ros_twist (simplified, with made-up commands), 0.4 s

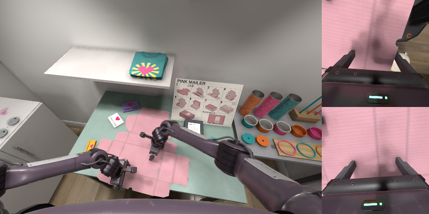R 441 55 16, 4 20 -98, 98 -20 0, 110. L 288 200 14, 2 -11 -99, -100 9 -3, 110. Base. Camera 123 2 836, 62 1 -78, 2 -100 0

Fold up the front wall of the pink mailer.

right_twist: {linear: {x: 0.001, y: 0.001, z: -0.001}, angular: {x: 0.00, y: 0.00, z: 0.00}}
right_gripper: {position: 0.110}
left_twist: {linear: {x: 0.000, y: -0.007, z: 0.022}, angular: {x: -0.42, y: -0.14, z: -0.26}}
left_gripper: {position: 0.110}
cmd_vel: {linear: {x: 0.000, y: 0.000}, angular: {z: 0.000}}
